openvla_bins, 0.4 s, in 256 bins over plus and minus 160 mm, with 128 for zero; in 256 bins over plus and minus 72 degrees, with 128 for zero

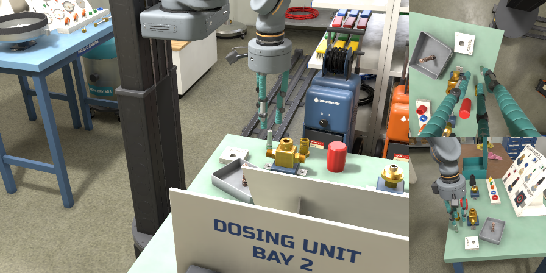R 158 -44 1178, 4 87 49, -51 -40 76, 37. Camera 654, -5 -87 -50

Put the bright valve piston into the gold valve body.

133 131 140 128 128 128 73
